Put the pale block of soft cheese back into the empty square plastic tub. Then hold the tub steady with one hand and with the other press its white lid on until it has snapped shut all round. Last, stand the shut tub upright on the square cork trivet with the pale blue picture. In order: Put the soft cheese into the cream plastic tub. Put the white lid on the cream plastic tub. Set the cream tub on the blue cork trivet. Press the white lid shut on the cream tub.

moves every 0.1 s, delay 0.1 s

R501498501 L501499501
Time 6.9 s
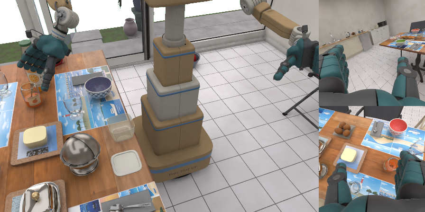C541 R371653478449575457438503579156t500404681i543593684m514593684r486593684l457593684e373550560 L631632452475507403407525526156t500597680i543407683m514407683r486407683l457407683e614616591

R501497497498499500500t500506500i500494500m500494500r500494500l500494500
R501494490496497500500t500511500i500489500m500489500r500489500l500489500
R501491481494494500500t500511500i500489500m500489500r500489500l500489500
R502488473491491500500t500510499i500489500m500489500r500489500l500489500
R505486468489488500500t500509499i500489500m500489500r500489500l500489500
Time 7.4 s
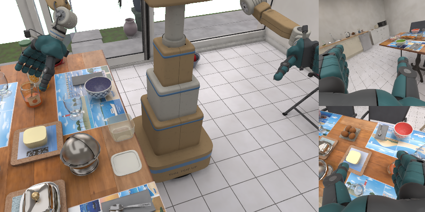C541 R371651471452572449433508574142t500414681i543582684m514582684r486582684l457582684e372549559 L631632452475507403407525526156t500597680i543407683m514407683r486407683l457407683e614616591

R508485466489486500500t500509499i500489499m500489499r500489499l500489499
R511485466489485500500t500510499i500491499m500491499r500491499l500491499 L500498502
R513485467490484500500t500509500i500496500m500496500r500496500l500496500
R516486470491483499500t500504500i500497500m500497500r500497500l500497500
R518487473493483499500t500499500i500499500m500499500r500499500l500499500
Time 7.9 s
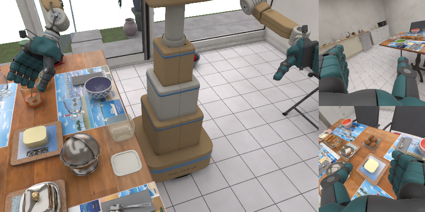C541 R377644452470561426417520551116t500427681i543569683m514569683r486569683l457569683e372547556 L631632452475507403407525526156t500597680i543407683m514407683r486407683l457407683e614616591

R520489475494482499500t500503500i500497500m500497500r500497500l500497500
R521491478495482499500t500502500i500499500m500499500r500499500l500499500
R521494482497482499500t500503500i500499500m500499500r500499500l500499500
R521497486499482500500t500507500i500497500m500497500r500497500l500497500
R520501490501482500500t500501500i500501500m500501500r500501500l500501500
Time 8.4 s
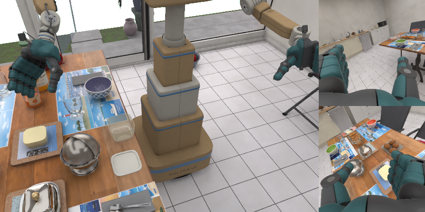C541 R388641439497555416405525520112t500429681i543567683m514567683r486567683l457567683e372547553 L631632452475507403407525526156t500597680i543407683m514407683r486407683l457407683e614616591

R517504493503482501500i500501500m500501500r500501500l500501500
R513509497505482502500
R510512499507483503500
R504515502509485504500
R497518505511488506500
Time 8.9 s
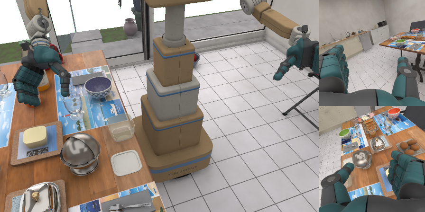C541 R397646436521562425403521490111t500430681i543567683m514567683r486567683l457567683e372551550 L631632452475507403407525526156t500597680i543407683m514407683r486407683l457407683e614616592

R489521508513491508500
R481523509514493510500
R476523509515495510500
R472522509515497511500
R469519509515500511500
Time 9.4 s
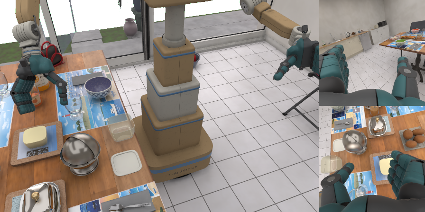C541 R388660440520582446403510479111t500430681i543567683m514567683r486567683l457567683e374558545 L631632452475507403407525526156t500597680i543407683m514407683r486407683l457407683e614616592

R467516509514502511500
R471512505512501510500
R481509499510497507500
R491506493507492504500
R498504489505490501500
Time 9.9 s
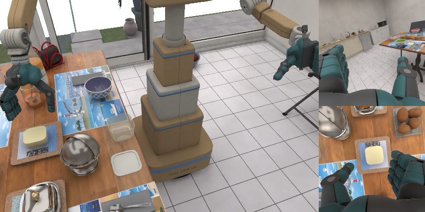C541 R373669441507594465403499478111t500430681i543567683m514567683r486567683l457567683e378567538 L631632453475507403407525526156t500597680i543407683m514407683r486407683l457407683e614616592

R502502490503491500500
R502501492502493500500
R501500496501496500500
R501498499500498500500
hold
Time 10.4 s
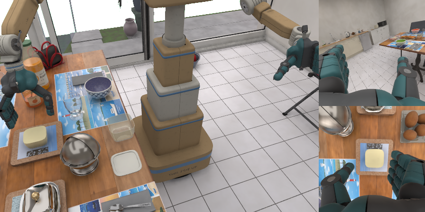C541 R374671437511595471406500465111t500430681i543567683m514567683r486567683l457567683e382573531 L631632452475507403407525526156t500597680i543407683m514407683r486407683l457407683e614616592

hold
hold
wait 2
R501496503
hold
hold
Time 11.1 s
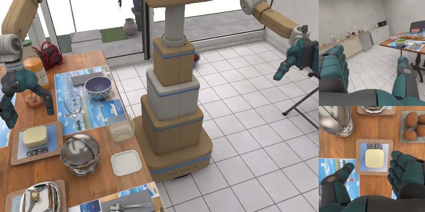C541 R374670437511595471406500465111t500430681i543567683m514567683r486567683l457567683e382573531 L631632452475507403407525526156t500597680i543407683m514407683r486407683l457407683e614616592

hold
hold
R501501501e502506497 L501503501e499504497
R501507501e502512497 L501509501e500510497
R501512502e502517497 L501513502e500514498
R500510501e502514497 L500510502e500513498
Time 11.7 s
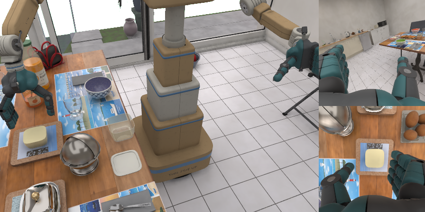C541 R374672437511595471406500465111t500430681i543567683m514567683r486567683l457567683e382575531 L631634452475507403407525526156t500597680i543407683m514407683r486407683l457407683e614618591

R500503501
L501499501
hold
R501498502
hold
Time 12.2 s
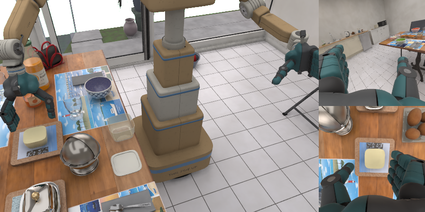C541 R374675437511595471406500465111t500430681i543567683m514567683r486567683l457567683e381578531 L631637452475507403407525526156t500597680i543407683m514407683r486407683l457407683e614621592

R500500501t500502500i500497500m500497500r500497500l500497500
R499507497t500504500i500495500m500495500r500495500l500495500
R498516494500501500500i500495500m500495500r500495500l500495500
R498526491t500504500i500495500m500495500r500495500l500495500
R498530491500501501500t500504500
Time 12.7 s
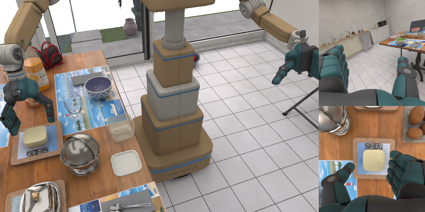C541 R373680435511595471406500465104t500433681i543563683m514563683r486563683l457563683e384582528 L631637452475507403407525526156t500597680i543407683m514407683r486407683l457407683e614621592

R500526495t500500499i500499500m500499500r500499500l500499500
R500518499t500505500i500498500m500498500r500498500l500498500
R500508502t500502500i500499500m500499500r500499500l500499500
R500501502t500504500i500498500m500498500r500498500l500498500
Rt500501500i500499500m500499500r500499500l500499500
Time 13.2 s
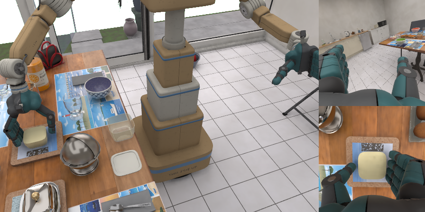C541 R372692432511595471406500466098t500436680i543560683m514560683r486560683l457560683e393592522 L631637452475507403407525526156t500597680i543407683m514407683r486407683l457407683e614621592

R501498501
Rt500503500i500497500m500497500r500497500l500497500
Rt500509500i500491500m500491500r500491500l500491500
Rt500512500i500488500m500488500r500488500l500488500
R500499501t500512500i500488500m500488500r500488500l500488500
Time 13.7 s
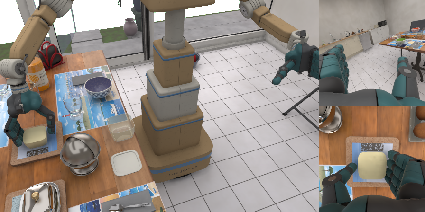C541 R372692432510595471406500466088t500441680i543554683m514554683r486554683l457554683e393592522 L631637452475507403407525526156t500597680i543407683m514407683r486407683l457407683e614621592

Rt500506500i500488500m500502500r500502500l500488500
R501498502t500499500i500488500m500504500r500504500l500488500
Ri500488500l500488500
hold
Ri500488500l500488500
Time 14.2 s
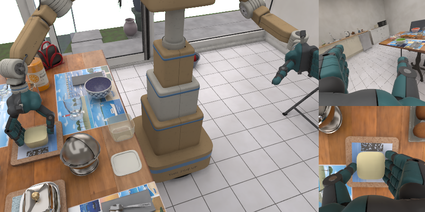C541 R372692432510595471406499466082t500441680i543549684m514549684r486549684l457549684e393592521 L631637452475507403407525526156t500597680i543407683m514407683r486407683l457407683e614621592

Rt500501500i500488500l500488500
Rt500505500i500498499m500498499r500498499l500498499
Rt500512499i500496499m500496499r500496499l500496499
Rt500518499i500493499m500494499r500494499l500493499
R501498501t500518498m500493499r500493499
Rt500518499i500492499m500492499r500492499l500492499
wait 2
R504490501
R509480502
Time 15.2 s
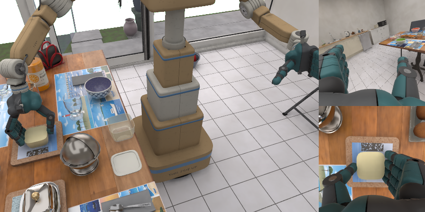C541 R372692432510595471406499466079t500443680i543548683m514548683r486548683l457548683e393592521 L631637452475507403407525526156t500597680i543407683m514407683r486407683l457407683e614621592

R514468503501500500500
R521461505
R530460506501499500500
R538465507501499500500
R545475507502499500500
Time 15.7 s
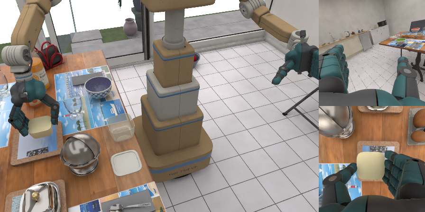C541 R382677434509596472406499466079t500443680i543548683m514548683r486548683l457548683e384582530 L631637452475507403407525526156t500597680i543407683m514407683r486407683l457407683e614621592

R549485508503499500500
R552492508503499499500
R553496508503499499500
R552497508502499500500
R552498509502499500500
